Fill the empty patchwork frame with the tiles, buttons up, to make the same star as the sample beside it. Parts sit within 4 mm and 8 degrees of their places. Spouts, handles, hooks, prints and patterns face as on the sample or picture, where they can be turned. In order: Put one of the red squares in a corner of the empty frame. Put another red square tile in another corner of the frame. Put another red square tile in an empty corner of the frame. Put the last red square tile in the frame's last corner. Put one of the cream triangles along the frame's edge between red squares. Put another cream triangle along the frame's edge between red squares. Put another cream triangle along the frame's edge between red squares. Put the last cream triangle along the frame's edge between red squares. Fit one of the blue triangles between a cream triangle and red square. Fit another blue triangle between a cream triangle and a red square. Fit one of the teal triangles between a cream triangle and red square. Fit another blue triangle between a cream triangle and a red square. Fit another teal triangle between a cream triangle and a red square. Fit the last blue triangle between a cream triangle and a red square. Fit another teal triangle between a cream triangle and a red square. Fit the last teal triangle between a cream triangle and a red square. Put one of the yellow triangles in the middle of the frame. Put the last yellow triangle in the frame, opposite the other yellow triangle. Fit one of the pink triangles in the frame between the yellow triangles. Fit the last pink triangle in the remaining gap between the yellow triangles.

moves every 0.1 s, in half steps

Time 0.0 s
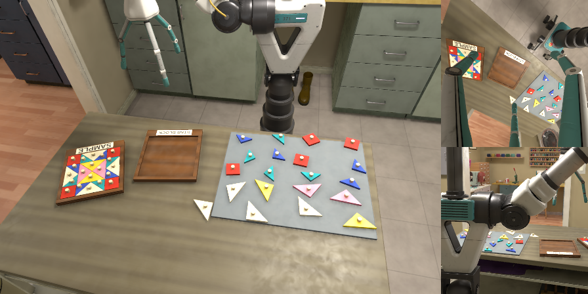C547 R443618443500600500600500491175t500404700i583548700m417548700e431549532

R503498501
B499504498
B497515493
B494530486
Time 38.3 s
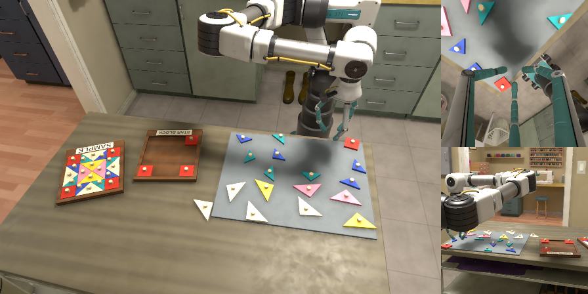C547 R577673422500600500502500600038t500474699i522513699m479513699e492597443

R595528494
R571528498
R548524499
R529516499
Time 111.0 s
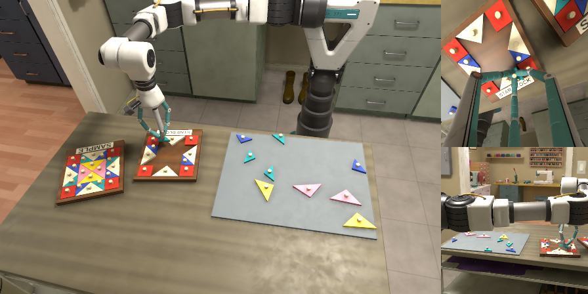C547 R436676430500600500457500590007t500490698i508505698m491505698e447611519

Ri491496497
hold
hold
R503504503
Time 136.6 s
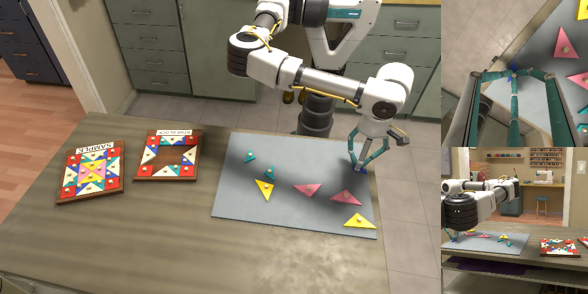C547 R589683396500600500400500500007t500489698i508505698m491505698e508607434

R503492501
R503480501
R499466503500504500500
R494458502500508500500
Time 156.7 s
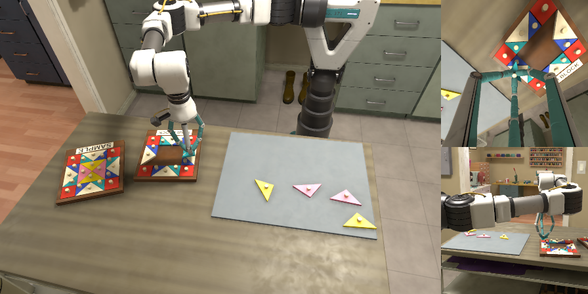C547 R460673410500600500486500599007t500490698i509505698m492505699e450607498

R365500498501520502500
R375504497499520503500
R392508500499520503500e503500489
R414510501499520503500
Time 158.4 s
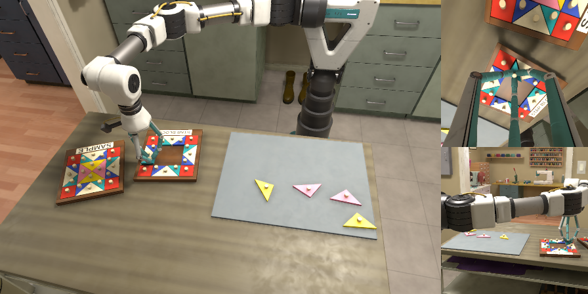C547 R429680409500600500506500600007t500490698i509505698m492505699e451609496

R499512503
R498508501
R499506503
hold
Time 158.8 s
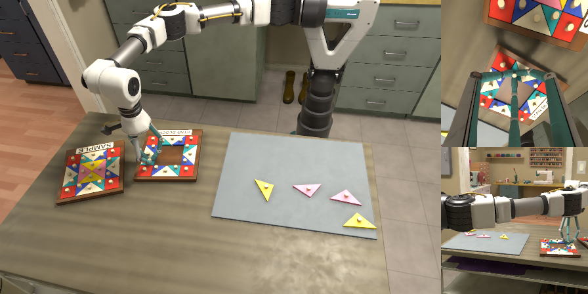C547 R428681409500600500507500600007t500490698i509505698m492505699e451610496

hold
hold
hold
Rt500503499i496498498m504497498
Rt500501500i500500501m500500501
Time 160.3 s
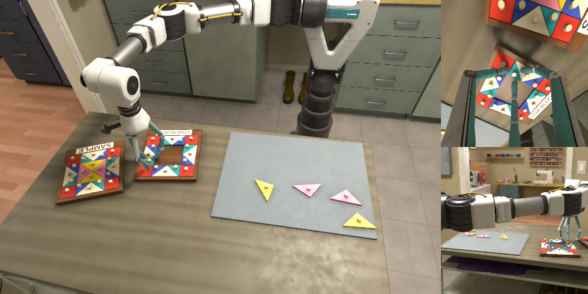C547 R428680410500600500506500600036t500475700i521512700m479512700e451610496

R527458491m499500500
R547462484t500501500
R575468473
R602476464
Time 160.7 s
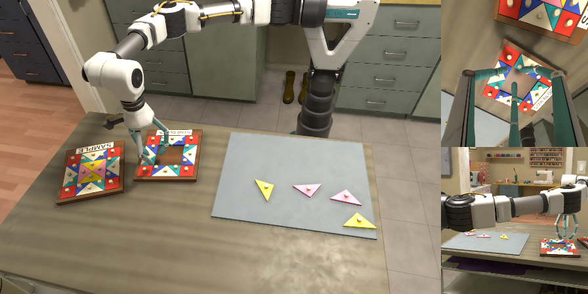C547 R434674407500600500507500600038t500475700i522512699m478512700e451608495

R622484455e514490460
R634490452
R641494449
R645496448
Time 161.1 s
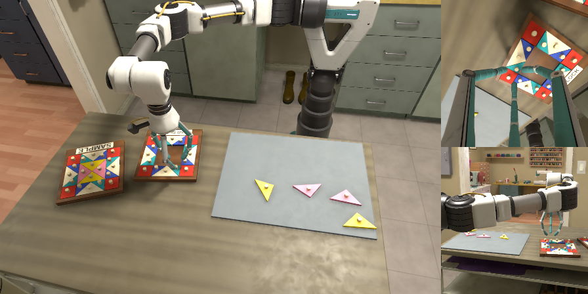C547 R454672399500600500506500600038t500475700i522512699m478512700e454606488

R645498448
R645498448
R644498446
R645498448e545494424
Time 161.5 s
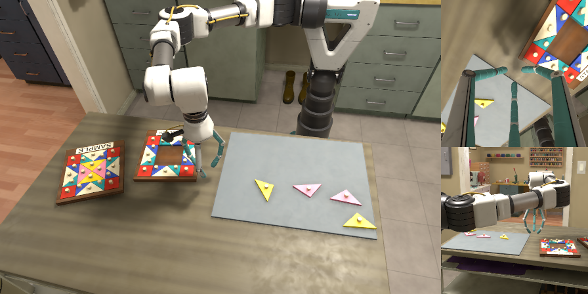C547 R477672390500600500507500600038t500475700i522512699m478512700e459605477

R645498448498500501500e550490422
R645498448
R645496448
R645498448
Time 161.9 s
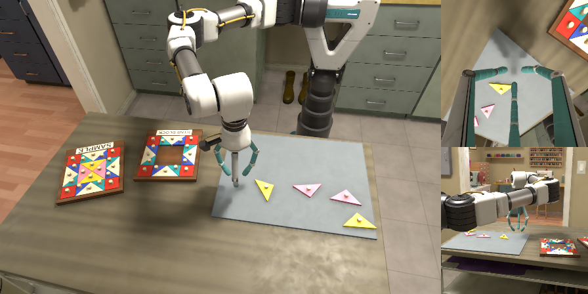C547 R500672381500600500507500600038t500475700i522512699m478512700e468604464

R644498446
R644498446
R644496446
R645496448
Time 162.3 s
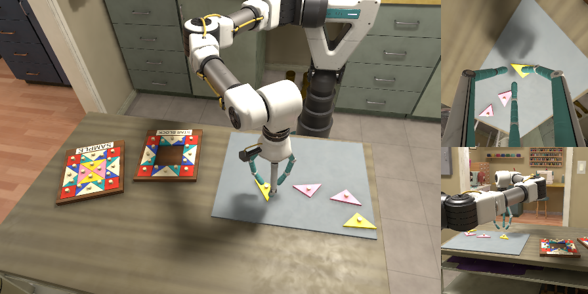C547 R523672372500600500507500600038t500475700i522512699m478512700e481603450

R645496448
R645498448
R643498449
R643498449
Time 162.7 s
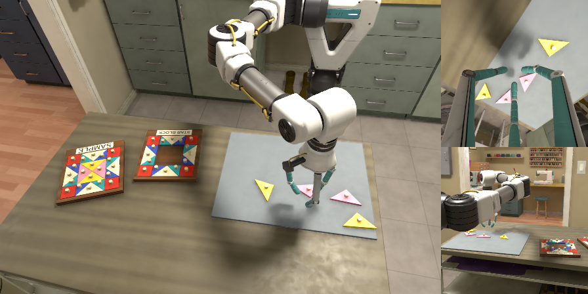C547 R546672363500600500507500600038t500475700i522512699m478512700e499603438

R639504450
R630512453
R613522461
R591526468
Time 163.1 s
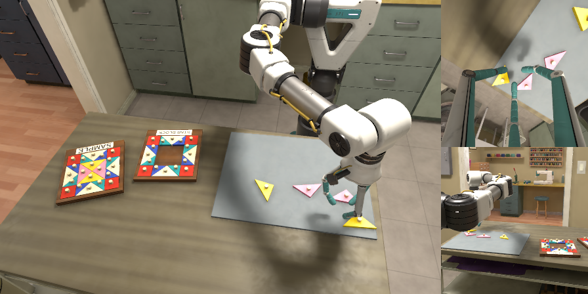C547 R567674355500600501507499600038t500475700i522512699m478512700e519605430

R566526478
R544522486
R527516493
hold
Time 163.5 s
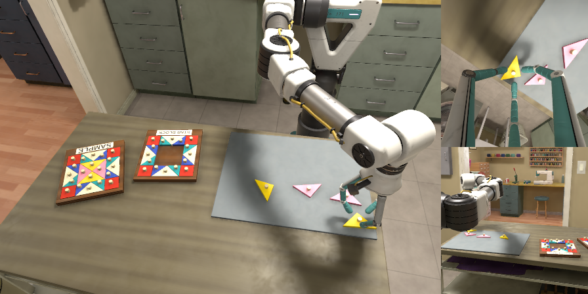C547 R575678352500600500507500600038t500475700i522512699m478512700e529607428

hold
hold
R503498501
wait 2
R503508501t500503500i498499500m503499500
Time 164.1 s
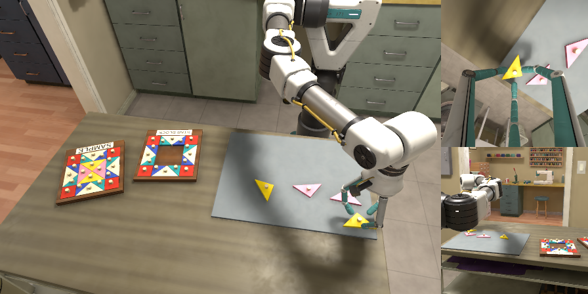C547 R576679351500600500507500600038t500475700i522512699m478512700e529608428

R503518503t500508500i493496500m508496500
R501522504t500512500i490494500m511494500
R501518502t500512500i490494500m511494500
R501510502t500504499i496498499m505497499
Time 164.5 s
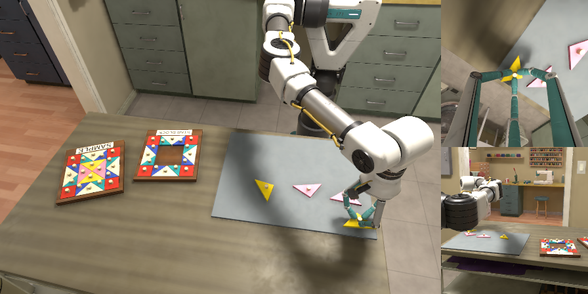C547 R576682351500600500507500600010t500489699i511506699m490506700e529609428

Rt500508497i490494496m510494496
Rt500501500i499500500m501499500
Rt500504500i495497499m505497499
Rt500507498i490494497m510494497
Rt500508497m510495496
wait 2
R503486503i490495496
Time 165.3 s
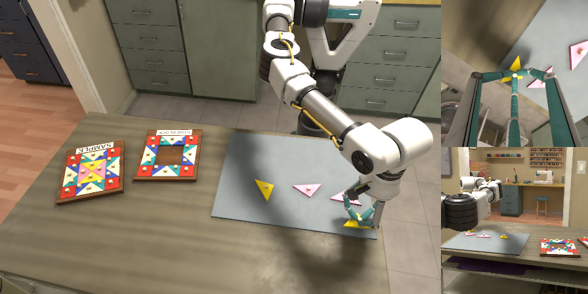C547 R576683351500600500507500600007t500491699i509505699m492504699e529610428

R501474504
R497460505
R488454508
R470456516500498500500
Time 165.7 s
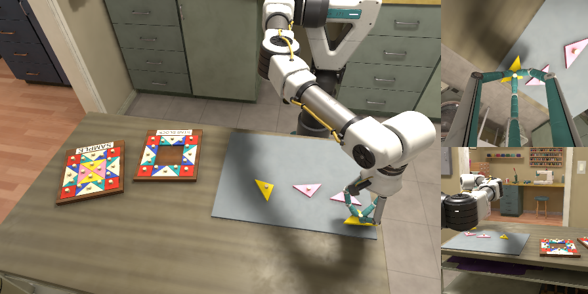C547 R575678352500600500507500600007t500491699i509506699m492505699e528607428

R446462526
R418474538
R394482548e387486533
R379488555502498499500e376488545
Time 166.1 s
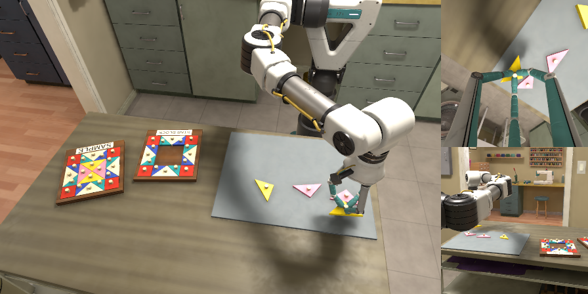C547 R564673356500600500506500600007t500491699i509506699m492505699e515604432

R370492560
R367496563
R365498563500498500500
R363498564
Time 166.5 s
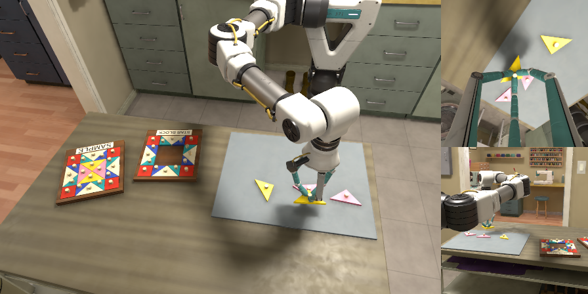C547 R542673366500600500505500600007t500491699i509506699m492505699e494603441

R365496563501498502500
R365496563503498501500
R365498563
R364498562
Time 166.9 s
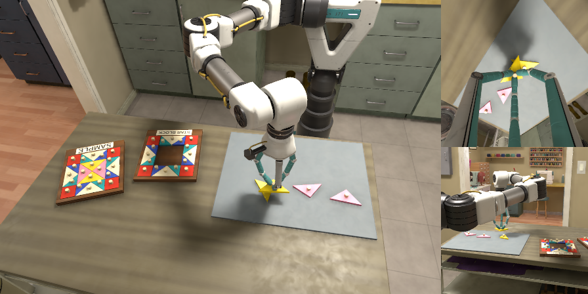C547 R520673376500600500504500600007t500491699i509506699m492505699e477604454

R364498562500498500500
R364496562
R365496563e435502589
R365496563503498501500
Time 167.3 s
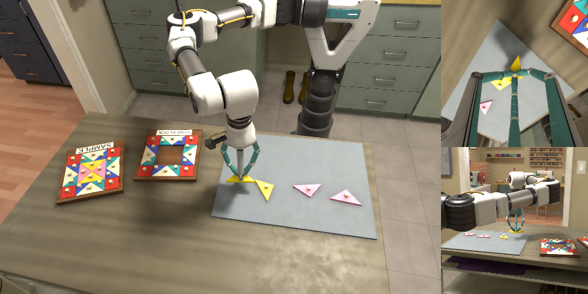C547 R498673386501600499503500600007t500491699i509506699m492505699e464605469

R365498563
R365498563503498501500
R364498562501498502500
R364498562
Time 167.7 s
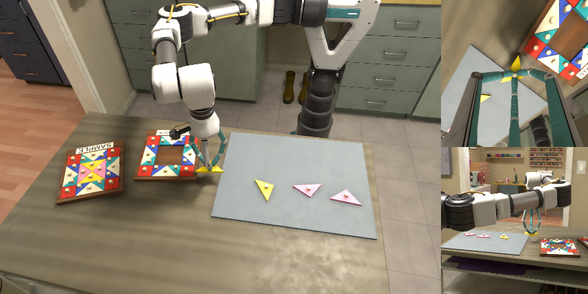C547 R475673396500600500502500600007t500491699i509506699m492505699e456605482

R366498561501498502500
R374502558500498500500
R387506552
R408510545500498500500
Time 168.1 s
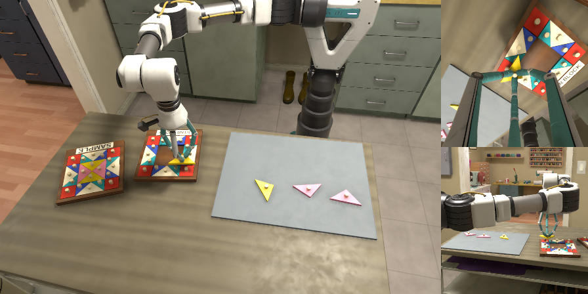C547 R454673405501600500501500600007t500491699i509506699m492505699e452607494

R428512536501498502500
R449510525
R470506516
R484502509
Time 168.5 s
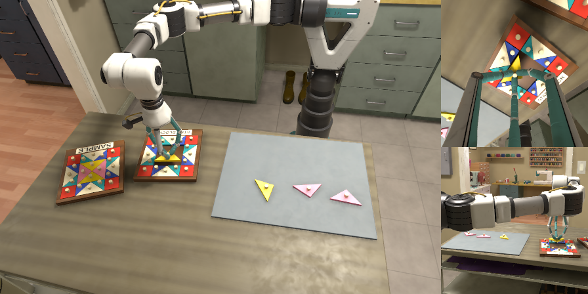C547 R444675410500600500500500600007t500491699i509506699m492505699e450609498

hold
R501498502
hold
Rt500506498i490494496m510496496
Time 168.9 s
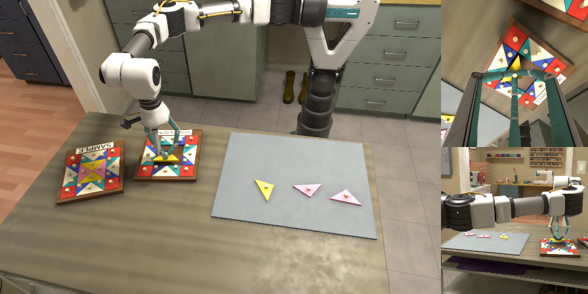C547 R443676410500600501500499600007t500491699i509506699m492505699e450609499

hold
hold
R504506501498498501500
R504514501
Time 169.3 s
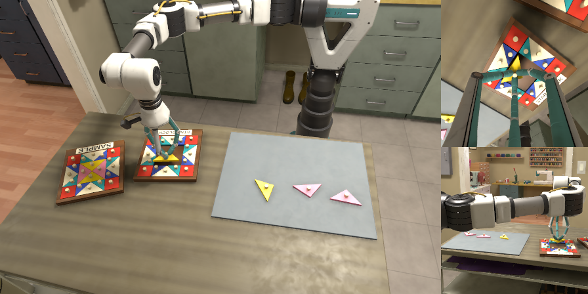C547 R443676410500600500499500600007t500491699i509505699m492505699e450609499

R503522501
R503522501
R503518501
R504512499
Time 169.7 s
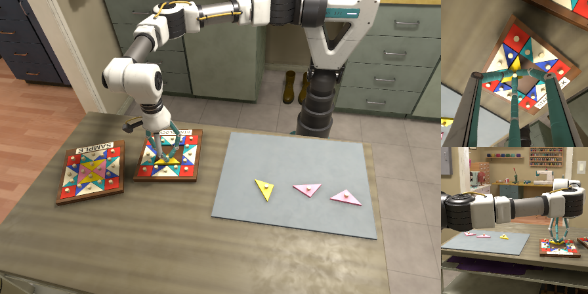C547 R443680410500600500499500600007t500491699i509505699m492505699e450610499

R504508499
R504506499
hold
hold
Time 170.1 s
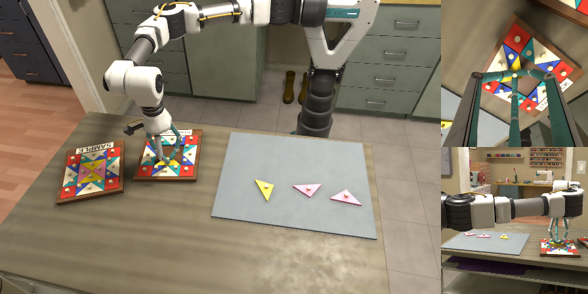C547 R443682409500600500499500600007t500491699i509505699m492505699e450611499

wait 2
Rt500503499i495497498m505498498
Rt500499500i500500501m500500501
Ri501500500m499500500
Rt500499500i501501500m499501500
Rt500498500i502501500m498501500
Rt500497500i502501500m498502500
